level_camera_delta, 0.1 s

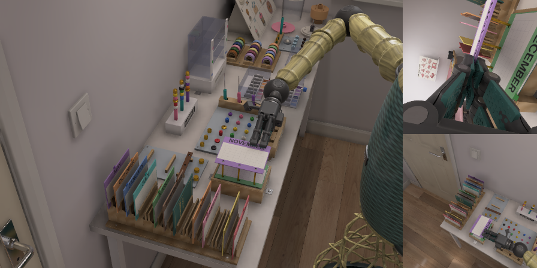R 189 950 1111, -32 20 -93, 7 98 19, 2. Base. Camera 1091, 1 64 77, 100 -1 0

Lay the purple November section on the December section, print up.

R499508500501500499498 B500500500
